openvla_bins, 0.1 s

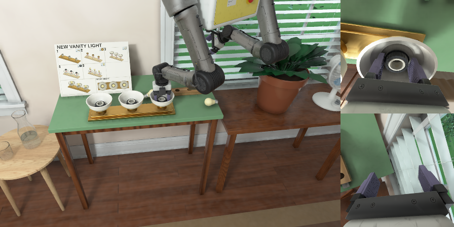R 237 -418 1542, -61 23 76, 5 -94 33, 94. L -45 -80 1360, -1 78 63, 100 -5 8, 57. Base. Camera 874, 2 -78 -63

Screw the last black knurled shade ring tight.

128 128 128 128 128 128 255 128 128 128 128 127 127 115 128 128 128
